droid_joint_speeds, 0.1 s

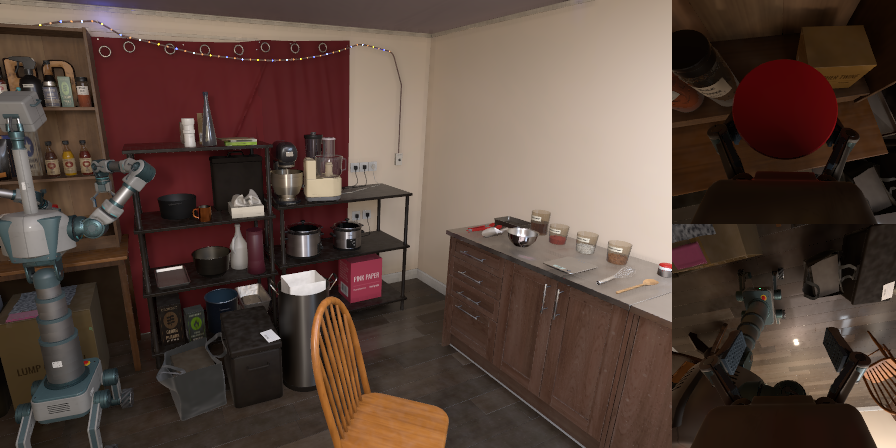R joints -5 134 41 122 -38 87 -129, 306 -231 296, 0 0 -100, 0 -100 0, 96. L joints 132 34 -125 112 -120 55 -91, 608 137 204, 79 -4 -62, -5 -100 0, 85. Torso joints 344. Base. Camera -2091 -815 821, 92 -27 -28, -28 -96 0

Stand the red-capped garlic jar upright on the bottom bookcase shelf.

[0.00, 0.00, 0.00, 0.00, 0.00, 0.00, 0.00, 0.00, -0.30, -0.15, -0.01, -0.70, 0.07, -0.33, -0.38, 0.21, 0.000, 0.000, 0.000, 0.00]
